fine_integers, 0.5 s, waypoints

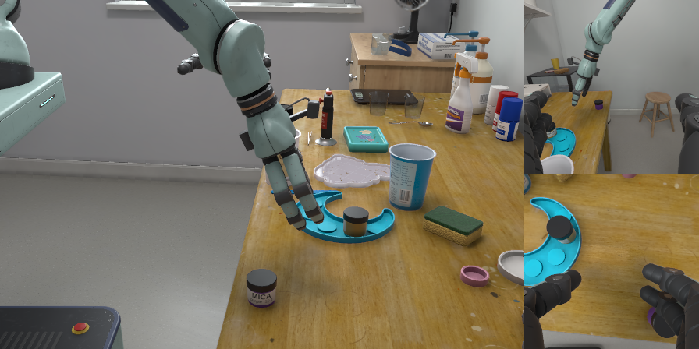R 758 -270 125, 42 -2 -91, -5 -100 0, 75, tips 0 -50 177, 15 48 178, -15 48 178. L 605 101 265, -1 -100 -7, -100 1 -1, 152, tips 0 92 177, 15 -91 178, -15 -91 178. Camera 683 -1064 527, 0 91 -41, 100 0 0
75759,-27049,12490,30586,-842,6782,7538,0,-4978,17665,1517,4778,17830,-1517,4842,17777,60459,10078,26471,12470,-12708,11703,15230,0,9206,17655,1517,-9065,17799,-1517,-9065,17799

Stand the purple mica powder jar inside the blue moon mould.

67694,-35601,11410,30387,-2243,6428,7607,0,-5008,17666,1517,4896,17832,-1517,4882,17779,60443,10048,26489,12490,-12706,11709,15230,0,9206,17655,1517,-9065,17799,-1517,-9065,17799
